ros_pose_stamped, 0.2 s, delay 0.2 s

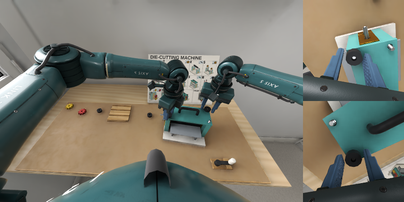R 466 -247 149, 0 0 -100, 40 92 0, 36. L 425 -62 150, 0 0 -100, 82 -58 0, 36. Base. Camera 111 3 544, 71 2 -71, 3 -100 0
right_pose: {position: {x: 0.4664, y: -0.2467, z: 0.1487}, orientation: {x: -0.203, y: -0.979, z: 0.000, w: 0.000}}
right_gripper: {position: 0.0363}
left_pose: {position: {x: 0.4254, y: -0.0623, z: 0.1505}, orientation: {x: -0.888, y: -0.460, z: 0.000, w: 0.002}}
left_gripper: {position: 0.0356}
base: {forward: 0.0000, left: 0.0000, turn_left: 0.000}

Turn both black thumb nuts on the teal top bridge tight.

right_pose: {position: {x: 0.4660, y: -0.2478, z: 0.1484}, orientation: {x: 0.241, y: -0.970, z: -0.003, w: -0.001}}
left_pose: {position: {x: 0.4248, y: -0.0620, z: 0.1502}, orientation: {x: -0.598, y: -0.801, z: 0.000, w: -0.003}}
